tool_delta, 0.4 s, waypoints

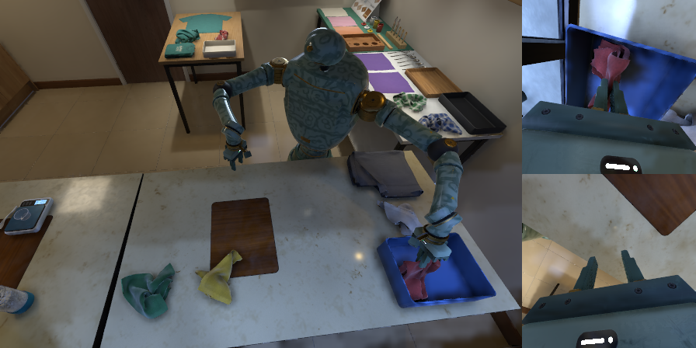R -117 833 704, 0 100 0, -55 0 -84, 44. L 562 848 259, 3 93 -36, -9 36 93, 7. Base. Camera 981, 0 79 61, 100 1 0

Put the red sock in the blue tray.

R500500500500500500500 L500540521488500500498 B500500500
